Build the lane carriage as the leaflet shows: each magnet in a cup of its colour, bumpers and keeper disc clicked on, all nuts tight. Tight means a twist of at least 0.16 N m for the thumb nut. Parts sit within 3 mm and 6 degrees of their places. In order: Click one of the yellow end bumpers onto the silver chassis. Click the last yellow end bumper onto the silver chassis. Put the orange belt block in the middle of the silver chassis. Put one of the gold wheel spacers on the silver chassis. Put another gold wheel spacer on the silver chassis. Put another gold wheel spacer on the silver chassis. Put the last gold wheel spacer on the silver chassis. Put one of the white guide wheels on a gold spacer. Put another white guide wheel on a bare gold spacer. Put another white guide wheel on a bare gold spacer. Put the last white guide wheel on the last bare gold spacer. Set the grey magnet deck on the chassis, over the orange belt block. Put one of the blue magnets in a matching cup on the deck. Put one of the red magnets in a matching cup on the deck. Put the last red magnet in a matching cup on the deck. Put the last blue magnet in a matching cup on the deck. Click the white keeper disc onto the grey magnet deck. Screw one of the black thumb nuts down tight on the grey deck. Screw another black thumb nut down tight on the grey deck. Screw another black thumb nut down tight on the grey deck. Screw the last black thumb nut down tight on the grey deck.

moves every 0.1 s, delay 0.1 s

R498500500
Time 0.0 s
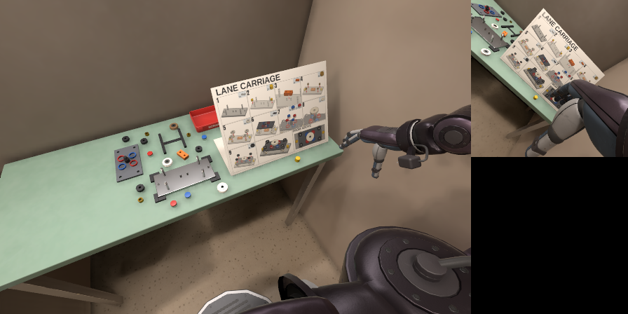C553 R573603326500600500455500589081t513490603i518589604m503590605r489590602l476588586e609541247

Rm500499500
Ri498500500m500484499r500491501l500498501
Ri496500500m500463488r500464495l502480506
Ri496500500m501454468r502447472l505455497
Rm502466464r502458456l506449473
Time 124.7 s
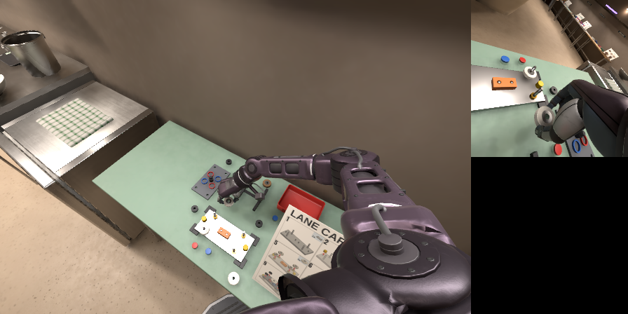C553 R492673333500600501402500482018t513517604i512559605m505537557r492533551l483533546e561595310

R487481491499481500500m500500498r500500498l500500498
R483489488499480500500
R480495486500480500500m500501498r500501498l500501499
R480501485500480500500
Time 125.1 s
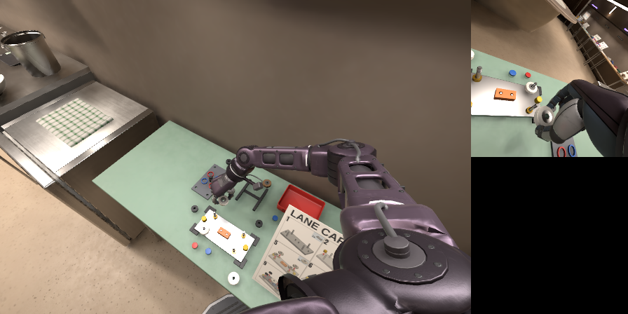C553 R486666329500600500411500454018t513517604i513559605m505537554r492534549l482533544e557593313

R483509487500481500500
R486515489500481500500
R491518493500483500500r500501499l500501499
R495517496500486500500
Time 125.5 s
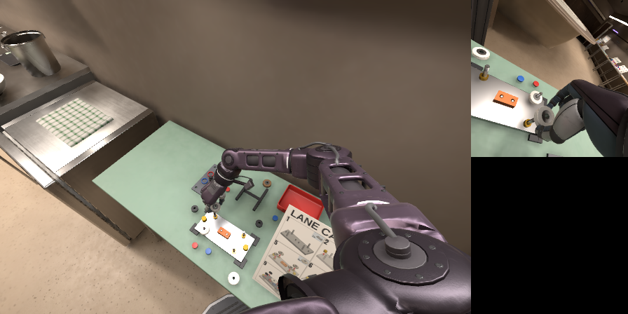C553 R480671325500600500426500433019t513517604i513559605m505538553r492534548l482534543e546597314

R498511498500491500500
hold
hold
hold
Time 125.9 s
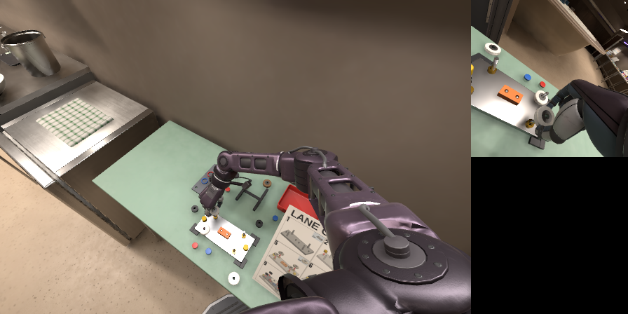C553 R480674324499600500432499427019t513517604i513559605m505538553r492535548l482535543e543599313

R500500498
R499501498
R499503498
R499504499
R500505499
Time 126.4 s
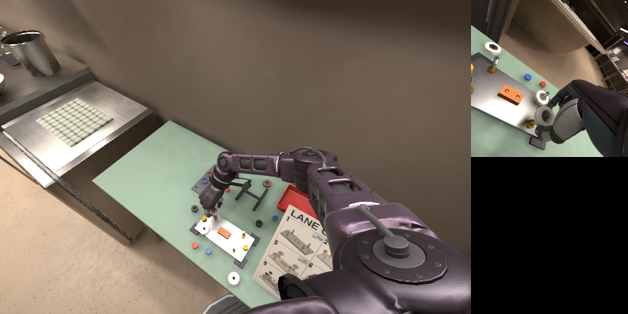C553 R480675324500600500432499427019t513517604i513559605m505538553r492535548l482535543e543599313

R500506499
R500506499
R499505499
R499505499
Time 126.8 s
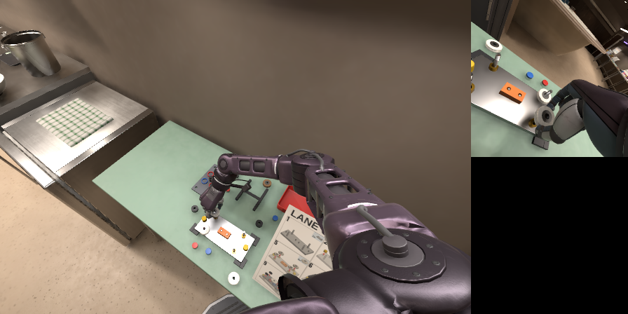C553 R480678324500600500432499427018t512517604i513559605m505538553r492535548l482535543e541601312

R499505499
R500506499
R500506499t502514498r500501499
R499505499
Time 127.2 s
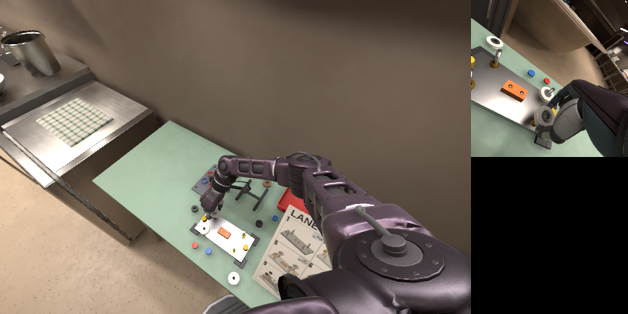C553 R480680324499600500432499427018t512517604i513559605m505538553r492535547l482535543e540602311

R499505499
R500506499
R500506499
R500505499
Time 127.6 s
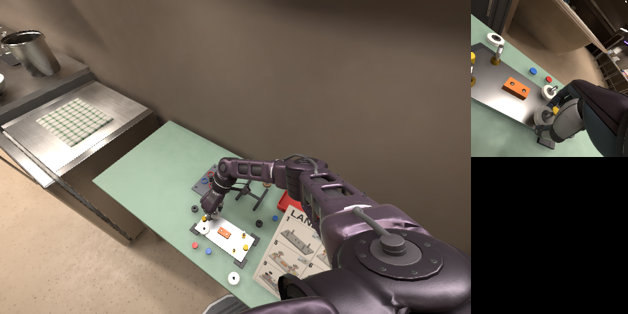C553 R480683324499600500432499427018t513518605i513559605m505538553r492536547l482535543e538603310

R499505499
R500504499
hold
hold
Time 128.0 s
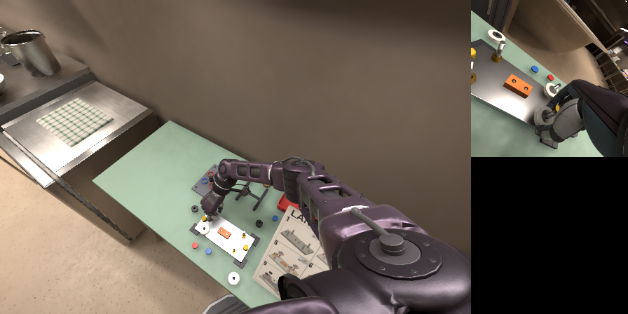C553 R480684324499600500432499427018t513518605i513559605m505538553r492536547l482535543e537604310

hold
hold
R500501499
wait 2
Rt501510498i501490498
R500501498500499499500t500503499i500496499
R500500498t500499500i500501500e499497503
R500499499t500497500i500503500e500496503
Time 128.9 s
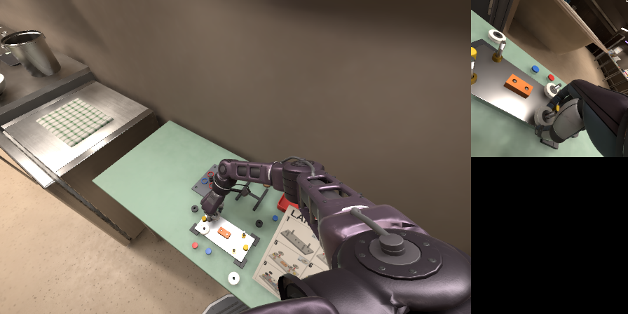C553 R480684324500600500432500426020t513516605i513560605m505538553r492536547l482535543e537604310

R500497499t501496500i501505500
R499494499t500492500i500510500m500499504r500500503l500499503
R499484499t500494500i500507500m500498506r500499503
R499472499500502500500m500499506r500498506l501498505
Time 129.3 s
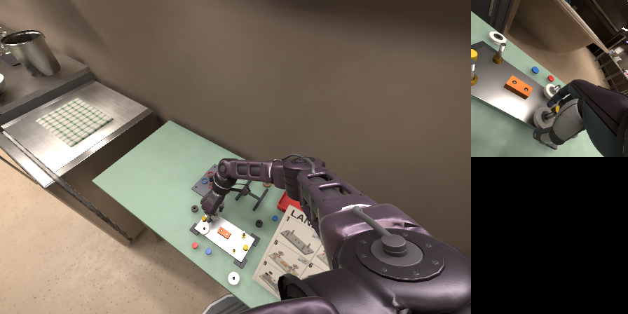C553 R480683324500600500432500426029t513511605i513568605m505537555r492536548l482534544e537603311

R499458497500507500500m500500505r500499503l500500503
R498449494500512500500r500500503l500500503
R497446488500516500500m500500502r500500502
R495448482500518501500e532472506
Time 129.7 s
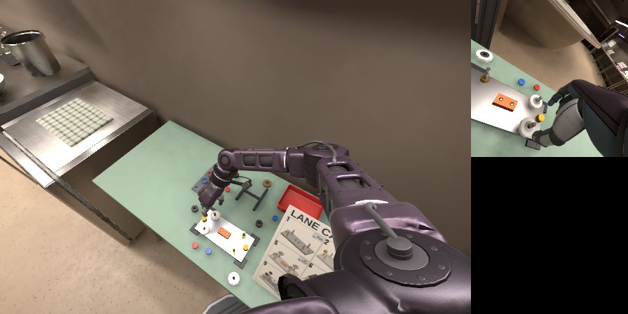C553 R480663322501600500422501437032t513508605i513570605m505536561r492534553l482533549e551593315

R493457479500517501500m500500501r500500502
R494468481499513500500l501499501
R496482487499508500500r500500501
hold
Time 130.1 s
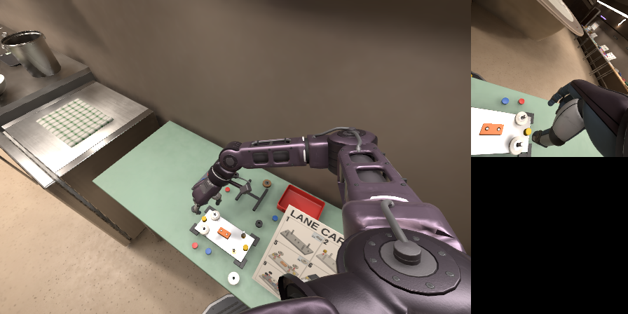C553 R478650315500600500412500452032t513508605i513570605m505536562r492534555l482533550e558586316

hold
hold
B499502496
B495506483
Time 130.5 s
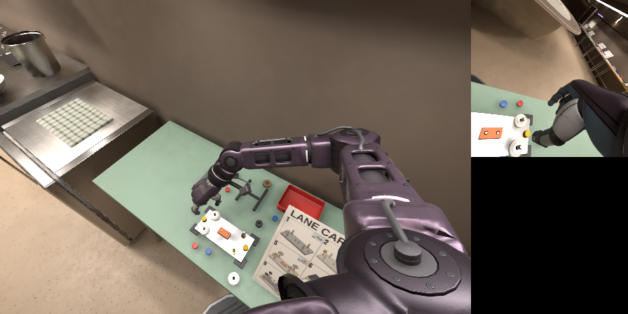C553 R478650315500600500412500453032t513508605i513570605m505536562r492534555l482532550e559586316

B490512466
B485518451
B482523441
B481525435
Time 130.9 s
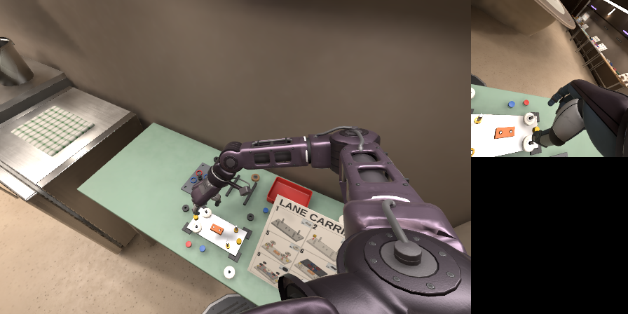C553 R477650314500600500412500453032t513508605i513570605m505536562r492534555l482532550e558586316

B481525435
B482523441
B485519452
B490513466
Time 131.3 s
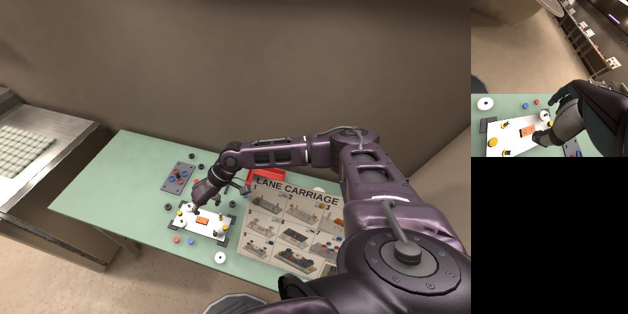C553 R478649315500600500412500453032t513508605i513570605m505536562r492534555l482532550e559586317

B496506484
hold
hold
hold
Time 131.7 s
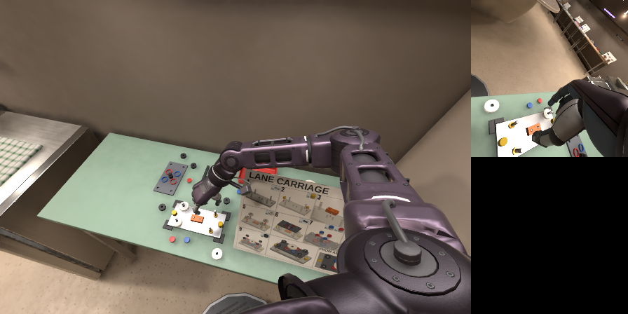C553 R478650315500600500412500453032t513508605i513570605m505536562r492534555l482532550e559586316

hold
hold
hold
hold
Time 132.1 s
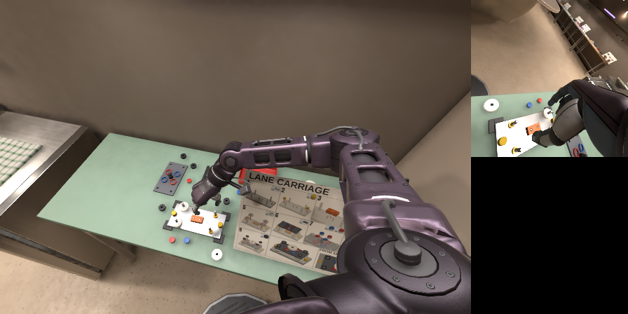C553 R478650315500600500412500453032t513508605i513570605m505536562r492534555l482532550e559586317

hold
R503509487500505500500
R506519473500510500500
R509528462500515500500
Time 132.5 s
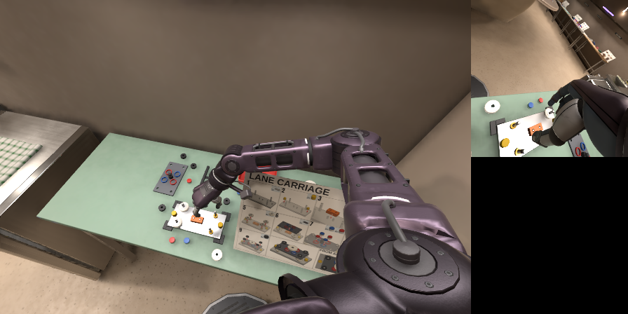C553 R479652312500600500410500457032t513508605i513570605m505536562r492534555l482532550e560586315

R511533457500517500500
R510538459500518500500
R508543465500518500500
R504548478500513500500
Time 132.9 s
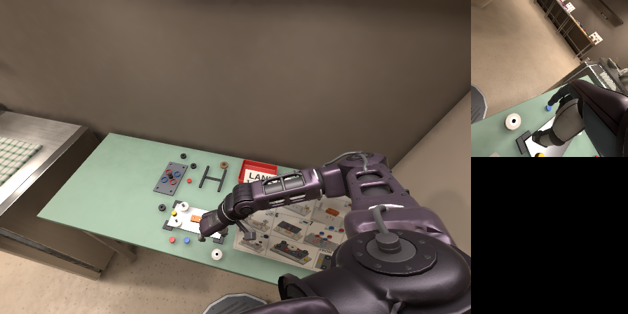C553 R483666297500600500402500479032t513508605i513570605m505536562r492534555l482532550e565595308

R502548491501507500500
R500542498
R499532500
R499522500
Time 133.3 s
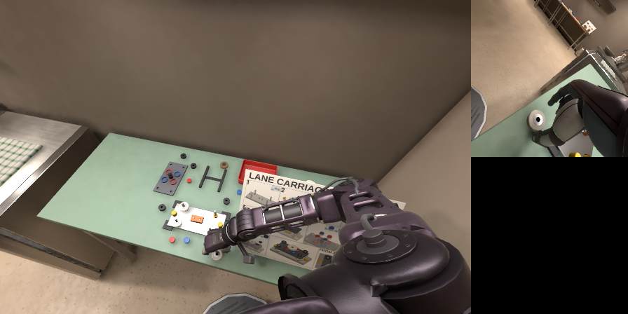C553 R484685293500600500401500488032t513508605i513570605m505536562r492534555l482532550e563607299

R500515499
R500508499
hold
hold
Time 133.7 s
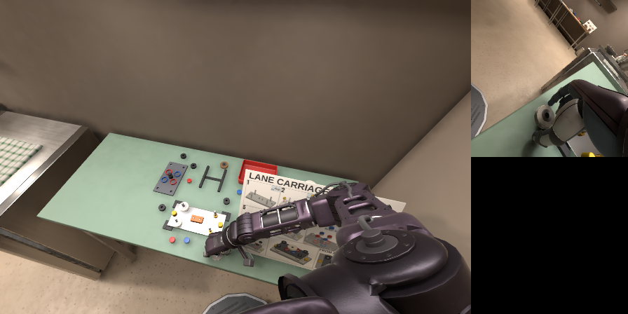C553 R484690293500600500401500488032t513508605i513570605m505536562r492534555l482532550e562609298

R499500500
hold
Rt500505500i500495500
R499500500500499500500
Rt500505500i500495500
Rt500504500i500495500
Rt500504500i500495500
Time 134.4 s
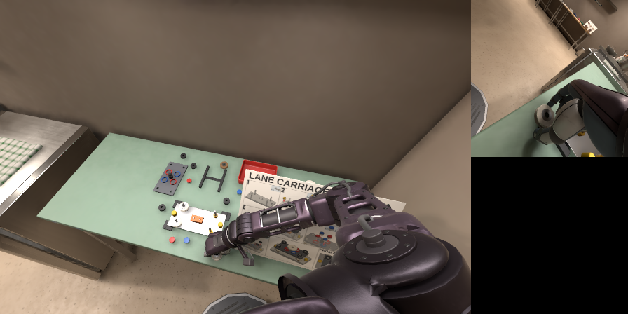C553 R484690293500600500401500487024t513513605i513564605m505536562r492534555l482532550e561609298

Rt500504500i500495500
Rt500504500i500495500
Rt500502500i500498500
Rt500507499i500493499m500500499r500500499l500500499
Rt500512497i501488497m500500497r500500497l500500498
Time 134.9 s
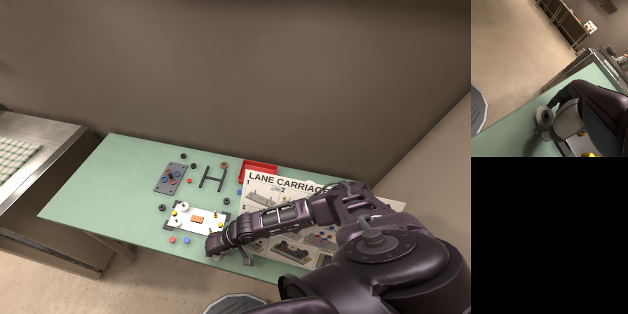C553 R484690293500600500401500487020t513516605i513561606m505536562r492534555l482532550e561609298

R500491499t501514497i502487497
R500475499t501515497i502485496m500500497r500500498l501500498
R499460501500502500500m500500497r500500498l501500498
R498449503500505500500r500500498
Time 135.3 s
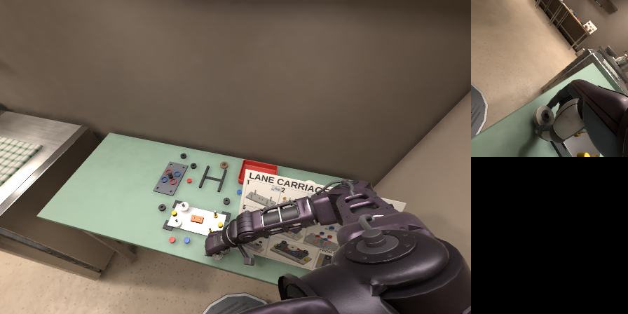C553 R484685293500600500401500487018t513517604i513559605m505536559r492534553l482533548e563607299

R494453513500509500500m500500497r500500498l500500498
R488466530500515500500
R484486540500518500500m500500497r500500498l500500498
R484504538500517500500
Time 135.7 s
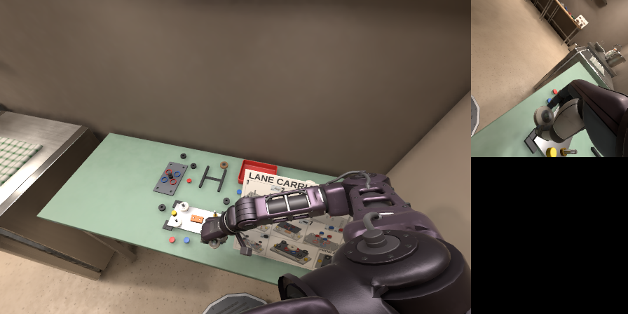C553 R482668299500600500400500500018t513517605i513559605m506536556r492534550l483533545e567602301

R488516528500514500500
R494520515500511500500m500501499r499501498l500501499
R498517505501507500500
R499509500501503500500
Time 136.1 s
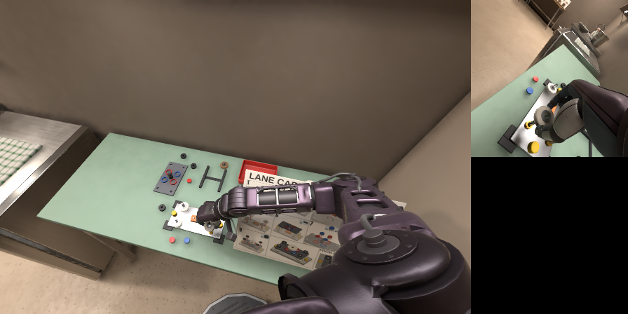C553 R477672310500600499402500520018t513517605i512559605m506537554r492534549l482533544e563606300

R499502499
hold
hold
hold
hold
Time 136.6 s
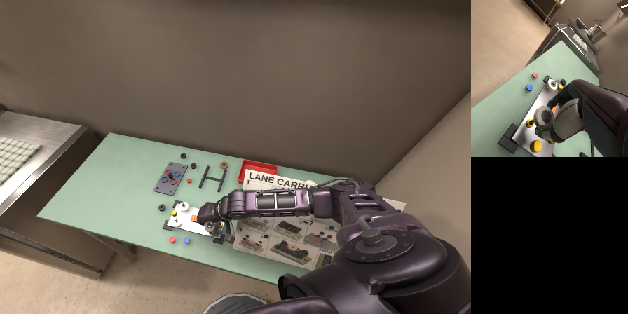C553 R477674311500600500403500523018t513517605i512559605m506537553r491535548l482534543e562608299

hold
R498500500
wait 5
R499501499
R499503499
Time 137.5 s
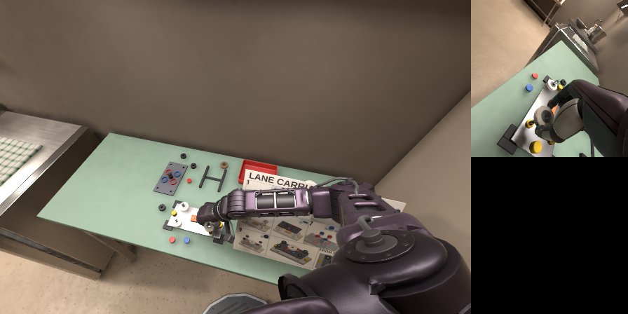C553 R477674311500600500403500523018t513517605i512559605m506537553r491535548l482534543e562608299

R499505499
R500506499
R500506499
R499506499
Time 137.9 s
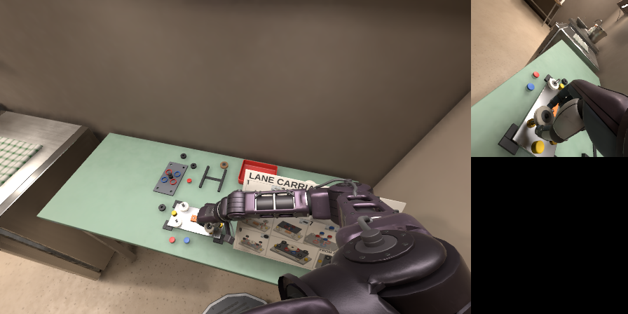C553 R477676311500600500403500523018t513517605i512559605m506537553r491535548l482534543e561608299

R499506499
R499506499
R499506499
R500506499
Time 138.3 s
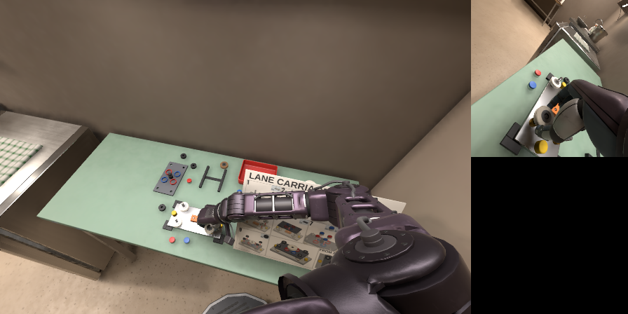C553 R477679311500600500403500523018t513517605i512559605m506537553r491535548l482534543e560609298

R500506499
R499505499
R499506499
R500506499
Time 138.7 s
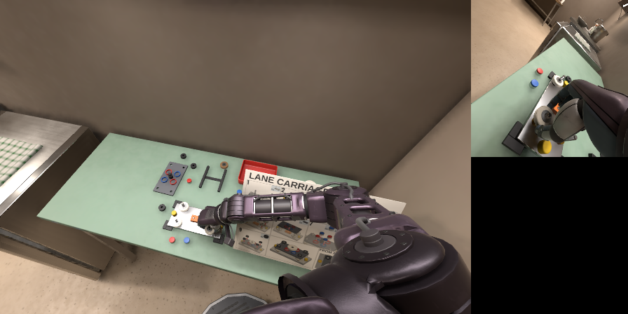C553 R476681311500600500403500523018t513517605i512559605m506537553r491535548l482534543e560610297

R500506499
R499505499
R499505499
R499503499
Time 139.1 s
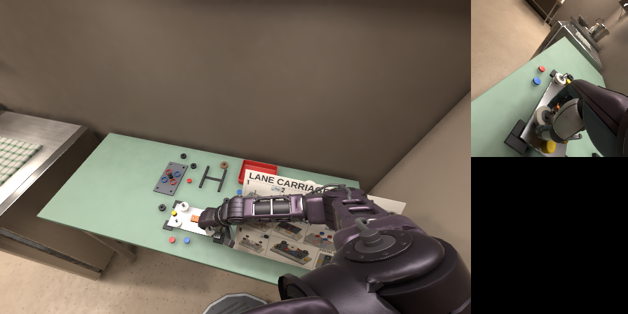C553 R477684311500600500403500523018t512518605i512559605m506537553r491535548l482534543e559611297

hold
R500500500
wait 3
Rt501511498i502489498r500501499l500501500
R499500499500499500500t500504499i500496499r500501500
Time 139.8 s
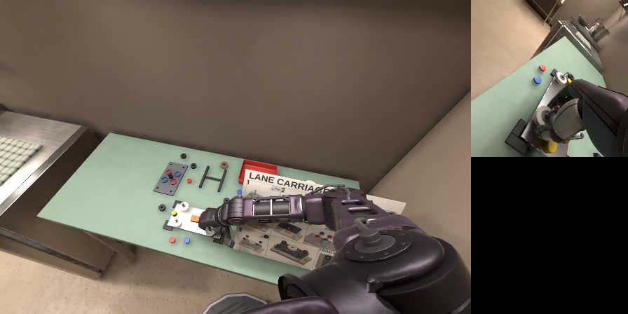C553 R477684311500600500403500523018t512517605i513559605m506537553r491535547l482534543e558611297

Rt500499500i500501500r500499500l500499500
R499499499t500497500i500503500r500499500l500499500
R499497500t500495500i500505500
R499493500t500491500i500510500m500499504r500500503l500500502
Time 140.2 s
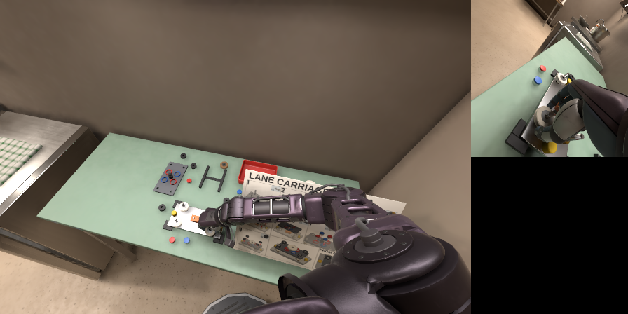C553 R477684311500600500402500522023t512514605i513563605m506537553r492534547l482533543e558611297

R500484499500501500500t500494500i500507500m500500505
R500473499m500500505r500501504l501499505
R500459499m500500505r500500504e512484510
R499448499m500500504r500499504e512480514
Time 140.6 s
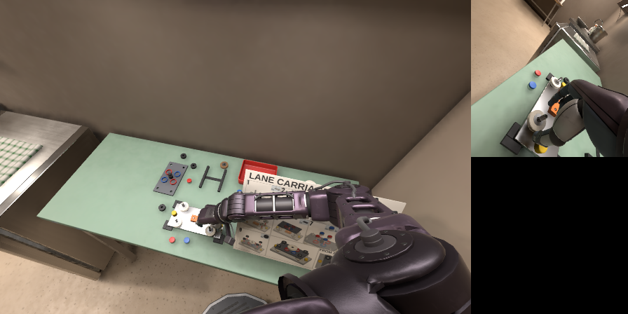C553 R477676311500600500403500523032t512508605i512570605m506537558r492535551l482533547e561609298

R499443499t500501500e512478515
R499443499l500500501
R499444500m500500501r500500501
R499447500
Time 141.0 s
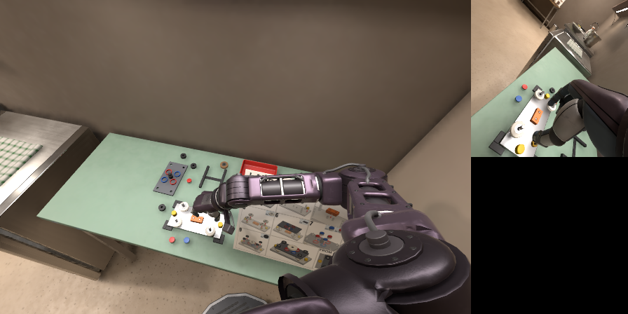C553 R477654311500600500403500523032t512509605i512570605m506537562r492534555l482532549e565601303

R499454499l500501501
R499464499
R499480499
R499492499
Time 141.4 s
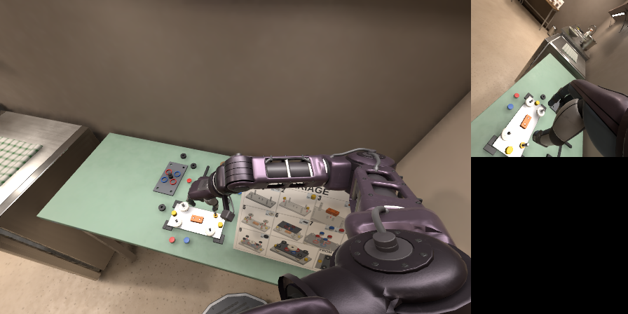C553 R477637311500600500403500523032t512509605i512570605m506537562r492534555l482533550e566594308

hold
hold
hold
B502496500
B509486500
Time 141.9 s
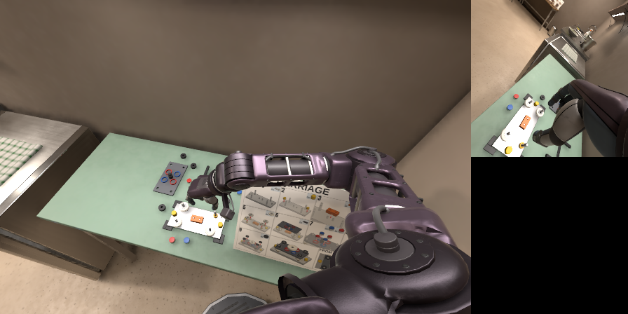C553 R477636311500600500403500523032t512509605i512570605m506537562r492534555l482533550e566593309

B518473500
B525463501
B526460501
B524464500
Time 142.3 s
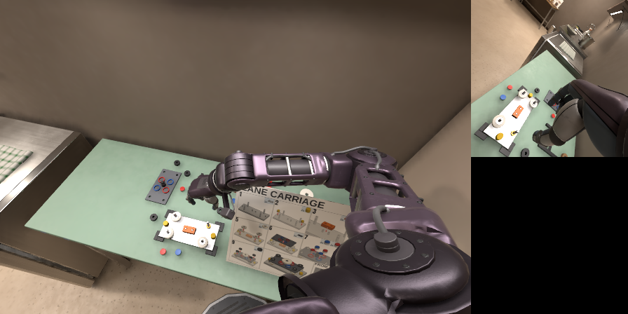C553 R477636311500600500403500523032t512509605i512570605m506537562r492534555l482533550e566593308

B517474500
B508488500
hold
hold
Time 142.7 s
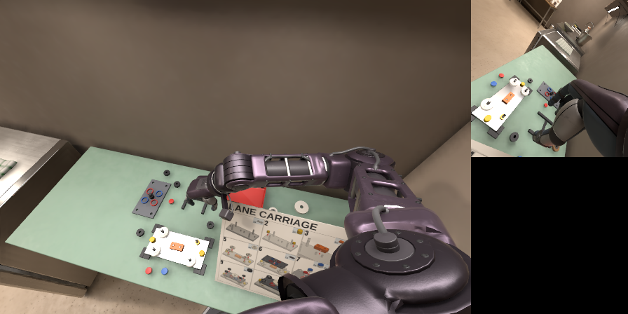C553 R476636310500600500403500523032t512509605i512570605m506537562r492534555l482533550e565594307

hold
hold
hold
hold
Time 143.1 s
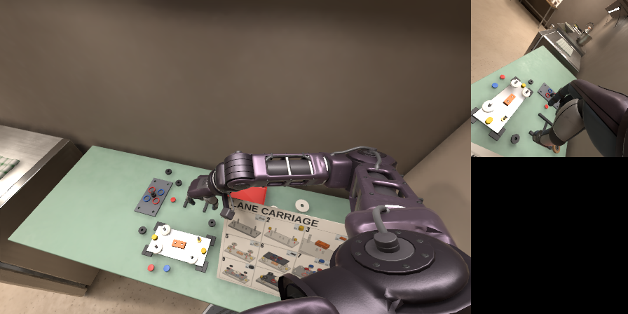C553 R477636311500600500403500523032t512509605i512570605m506537562r492534555l482533550e566593309

hold
R498499498
hold
hold
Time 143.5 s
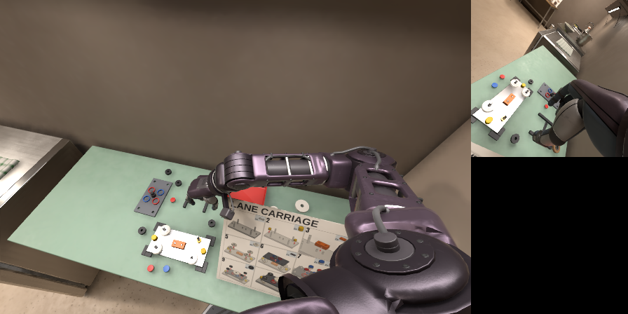C553 R477636311500600500403500523032t512509605i512570605m506537562r492534555l482533550e566593309

hold
R499500502501501501500
R497499508502503503500
R495498519505507507500e505497499
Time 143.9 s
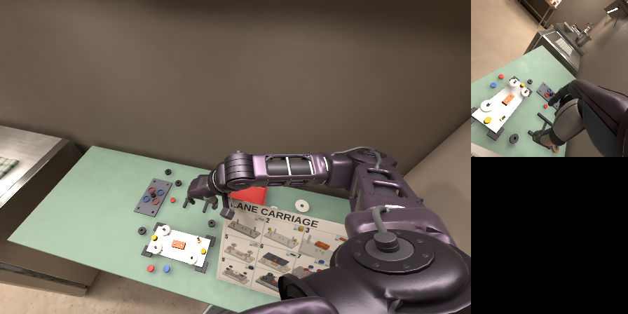C553 R476636312498600501403498524032t512509605i512570605m506537562r492534555l482533550e567593308

R494497530508510511500e508495498
R495494540511511515500e513495496
R497490545514510519500e514494495
R502486547516507521500e517493493
